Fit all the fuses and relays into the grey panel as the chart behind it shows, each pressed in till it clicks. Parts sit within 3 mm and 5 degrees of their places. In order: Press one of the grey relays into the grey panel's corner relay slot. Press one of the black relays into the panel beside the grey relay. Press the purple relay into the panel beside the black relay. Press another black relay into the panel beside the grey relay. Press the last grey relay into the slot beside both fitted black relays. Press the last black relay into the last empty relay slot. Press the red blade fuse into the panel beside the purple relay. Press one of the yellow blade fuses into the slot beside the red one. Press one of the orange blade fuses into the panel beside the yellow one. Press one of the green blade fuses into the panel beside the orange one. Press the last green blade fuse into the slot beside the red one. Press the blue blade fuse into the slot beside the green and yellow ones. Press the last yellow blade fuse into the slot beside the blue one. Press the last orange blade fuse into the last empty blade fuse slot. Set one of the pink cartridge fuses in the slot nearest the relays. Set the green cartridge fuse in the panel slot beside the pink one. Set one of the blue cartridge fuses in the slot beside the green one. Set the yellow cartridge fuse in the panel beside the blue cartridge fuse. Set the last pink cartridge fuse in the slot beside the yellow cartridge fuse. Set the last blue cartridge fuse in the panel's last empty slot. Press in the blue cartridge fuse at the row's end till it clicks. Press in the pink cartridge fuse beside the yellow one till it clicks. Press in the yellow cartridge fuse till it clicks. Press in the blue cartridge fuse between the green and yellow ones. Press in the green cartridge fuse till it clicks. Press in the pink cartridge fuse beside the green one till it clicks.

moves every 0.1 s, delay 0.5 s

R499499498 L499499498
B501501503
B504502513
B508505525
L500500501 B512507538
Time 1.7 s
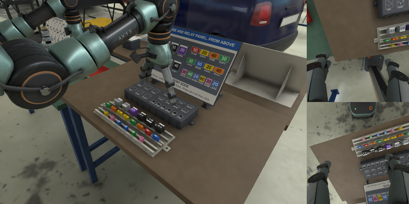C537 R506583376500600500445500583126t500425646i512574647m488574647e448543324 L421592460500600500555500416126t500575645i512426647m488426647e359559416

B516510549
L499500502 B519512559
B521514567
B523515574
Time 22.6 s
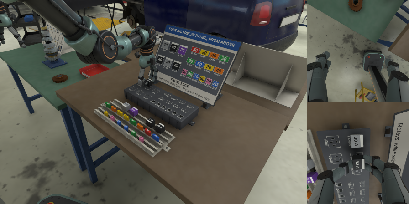C537 R498626462505600504569494572021t500482644i512521646m488520646e461555388 L321592499500600500595500470126t500575645i512426647m488426647e300559426

hold
hold
R500505497
R499509497
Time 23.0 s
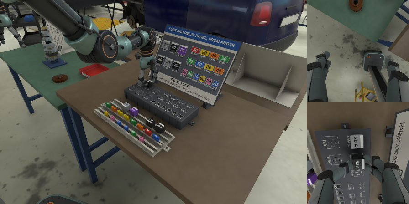C537 R498627463505600504569493572021t500482644i512521646m488521646e461555389 L321592499500600500595500470126t500575645i512426647m488426647e300559426

R499511497
R500513496
R500512496t500529485i500474489
R500509497
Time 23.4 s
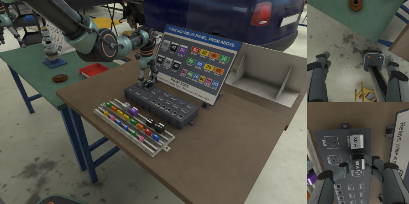C537 R498627463505600504569494572021t500482644i512521646m488520646e461555390 L321592499500600500595500470126t500575645i512426647m488426647e300559426

R500504497t500530484i500475490m500475490
R500500498
R500498498
R500497498
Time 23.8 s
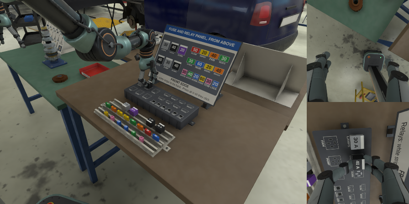C537 R498629462506600504569493572021t500482644i512521646m488520646e461554390 L320592498500600500595500470126t500575645i512426647m488426647e300559426

hold
R500497498
hold
hold
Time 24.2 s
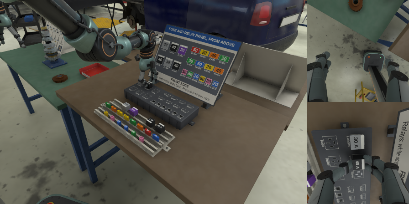C537 R498629462505600504569494572021t500482644i512520646m488520646e461555390 L321592499500600500595500470126t500575645i512426647m488426647e300559426

Rt500524489i500481493m500481493
Rt500508497i500493498m500493498
Rt500499500i500501500m500501500
Rt500498500i500502500m500502500
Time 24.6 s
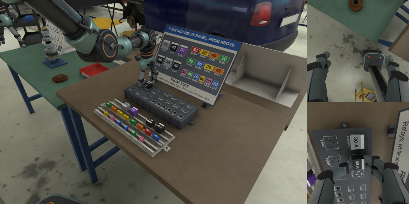C537 R498629462505600503569494572022t500481645i512521646m488521646e461555389 L321592499500600500595500470126t500575645i512426647m488426647e300559426

Rt500497500i500503500m500503500
Rt500497500i500504500m500504500
Rt500494500i500505500m500504500 L500499499
Ri500503500
Rt500496500
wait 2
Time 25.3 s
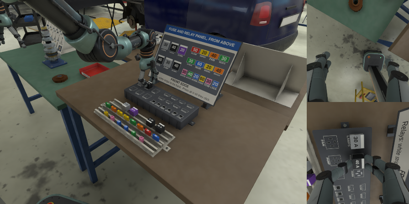C537 R498628462505600503569494572029t500478645i512524646m488524646e461555390 L321592499500600500595500470126t500575645i512426647m488426647e300559426

hold
R499497498
R499489496
R498481492
R494477481
R488475467
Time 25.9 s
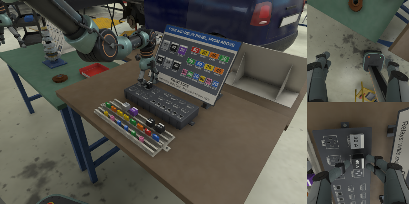C537 R498629462505600503569494572038t500472645i512527646m488527647e461555390 L321592499500600500595500470126t500575645i512426647m488426647e300559426

R485481456500500501500
R483488451
R483496449
R483502450
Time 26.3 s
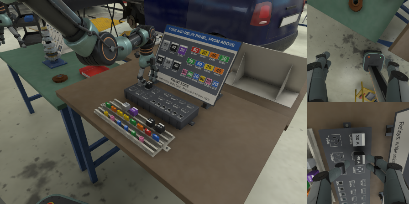C537 R497622459505600504569494572038t500472645i512527646m488527647e461558384 L321592499500600500595500470126t500575645i512426647m488426647e300559426

R483509451
R484516453500500502500
R487523463
R492527476
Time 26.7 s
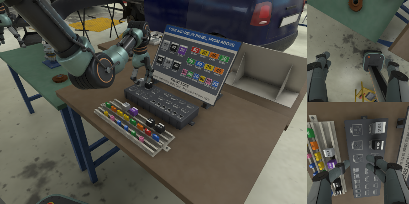C537 R490616440505600504569494572038t500472645i512527646m488527647e461566362 L321592499500600500595500470126t500575645i512426647m488426647e300559426

R496522488
R498514496
R499506499
hold
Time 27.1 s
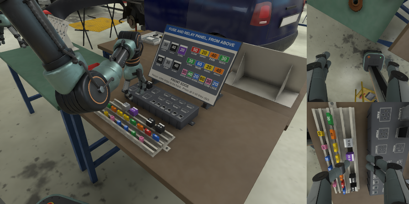C537 R483623421503600504569494572038t500472645i512527646m488527647e460567342 L321592499500600500595500470126t500575645i512426647m488426647e300559426

hold
hold
R500504499500499500500
R500509500
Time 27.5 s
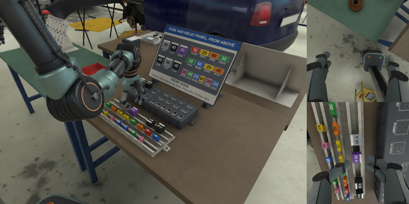C537 R482630419503600504569495572038t500472645i512527646m488527647e458568339 L321592499500600500595500470126t500575645i512426647m488426647e300559426

R499513500
R499513500
R500511499
R500506499
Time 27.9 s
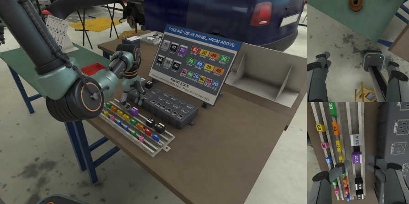C537 R482631418503600504569495572038t500472645i512527646m488527647e458568340 L321592499500600500595500470126t500575645i512426647m488426647e300559426

hold
hold
hold
Rt500504500i500496500m500495500
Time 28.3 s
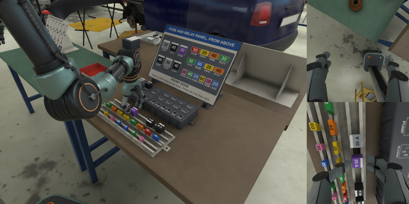C537 R482636419503600504569495573038t500472645i512527646m488527647e456569341 L321592499500600500595500470126t500575645i512426647m488426647e300559426

hold
Ri500496500m500495500
Rt500504500i500496500m500495500
Ri500496500m500495500
Rt500504500i500496500m500495500
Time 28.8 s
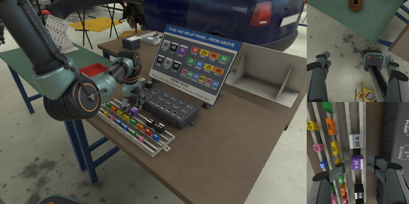C537 R482637419503600504569495573036t500473645i512527646m488526647e456569341 L321592499500600500595500470126t500575645i512426647m488426647e300559426

Rt500499500i500496500m500500499
Rt500505499m500495499
Rt500518493i500488496m500486495
Rt500529486i500480492m500477491
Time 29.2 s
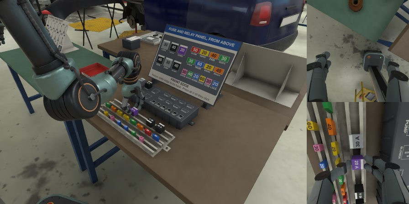C537 R482637419503600504569495573026t500478645i512522646m488521647e456569341 L321592499500600500595500470126t500575645i512426647m488426647e300559426

R500496499t500532483i500476489m500475489
R500488499i500475489m500474488
R503478504
R509470513
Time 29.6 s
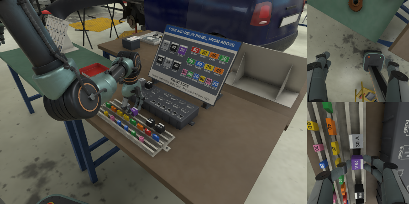C537 R482637419503600504569495573024t500479645i512520646m488519646e456569341 L321592499500600500595500470126t500575645i512426647m488426647e300559426

R517470525
R524478534
R528488539
R529494540
